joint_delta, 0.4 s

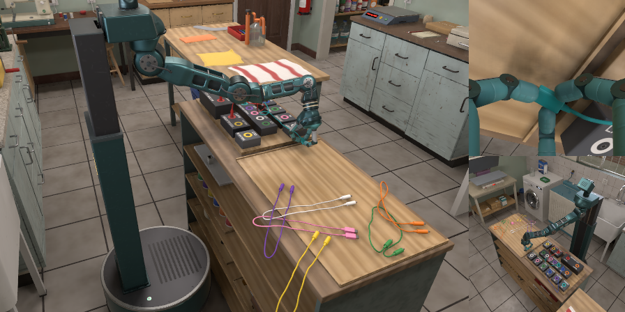R joints 18 62 39 -31 -91 -115, 623 -216 916, -7 13 -99, -6 99 13, 21, tips 0 -18 135, 16 9 136, -17 10 136. Torso joints 635. Base. Camera -180 -1329 1717, 34 77 -54, 92 -40 1

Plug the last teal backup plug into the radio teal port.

R480375679285422581485t500502499i495497497m506497496 B500500500
